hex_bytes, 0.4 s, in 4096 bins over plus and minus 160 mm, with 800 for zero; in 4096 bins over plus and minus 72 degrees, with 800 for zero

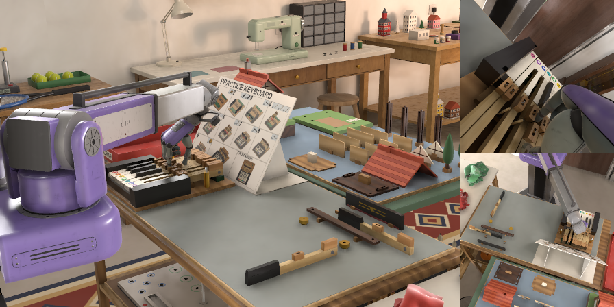R -186 640 1860, -4 99 16, -85 5 -52, 19, tips 15 21 122, 15 73 123, 6 36 87, -8 32 78, -18 32 70. Base. Camera 714, -1 31 95, 100 4 0

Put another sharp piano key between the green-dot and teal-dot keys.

7E97F975C800800800CA780080080080180C801800800800800800800800800800800800800
